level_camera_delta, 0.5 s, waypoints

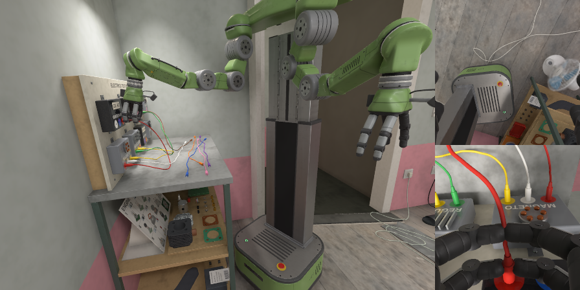R -372 119 825, -24 97 -3, 13 0 -99, 0, tips 18 -7 129, 18 4 128, -18 11 129, -18 -10 129. L 422 180 490, 0 100 1, -86 0 -51, 126, tips 18 74 147, 18 -74 147, -18 -74 147, -18 74 147. Base. Camera 1199, -2 28 96, 100 7 0

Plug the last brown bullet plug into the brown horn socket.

R509492503500501500526t500486503i500517502m500510502r500490502 L500500500 B500500500
